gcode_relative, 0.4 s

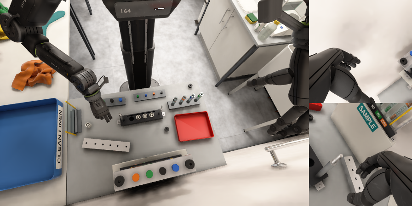R 365 -226 172, 5 -6 -100, 94 34 2, 38, tips 13 14 105, 20 65 106, 5 65 105, -8 33 56, -18 33 50. L 547 156 595, 0 0 -100, -100 0 0, 81, tips 13 10 103, 18 -89 104, 3 -90 105, -11 -90 102, -24 -88 86. Base. Camera 591 -86 829, -34 14 -93, 20 98 8

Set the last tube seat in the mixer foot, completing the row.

T1 G91 G1 X-2.8 Y-81.4 Z-44.1 A-1.8 B-0.8 C0.1 S38.1
